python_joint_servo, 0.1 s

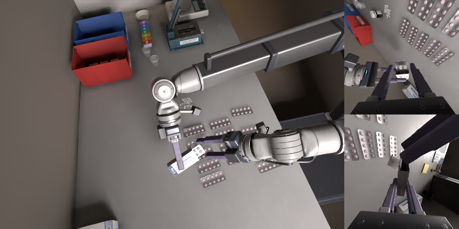R joints -8 180 175 40 -85 3, 797 90 122, -1 65 -76, -6 76 65, 21. L joints -1 51 55 29 -49 32, 713 68 147, 65 -38 -66, -39 58 -72, 48. Torso joints 554. Camera 782 308 790, 1 -51 -86, -98 17 -12
right.servo_j([-0.140, 0.180, 0.175, 0.701, -1.488, 0.051])
right.gripper.move(0.021)
left.servo_j([-0.023, 0.051, 0.055, 0.507, -0.849, 0.564])
left.gripper.move(0.048)
torso.move(0.554)

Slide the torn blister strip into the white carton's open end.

right.servo_j([-0.146, 0.181, 0.176, 0.642, -1.494, 0.197])
right.gripper.move(0.019)
left.servo_j([-0.016, 0.049, 0.053, 0.525, -0.849, 0.541])
left.gripper.move(0.008)
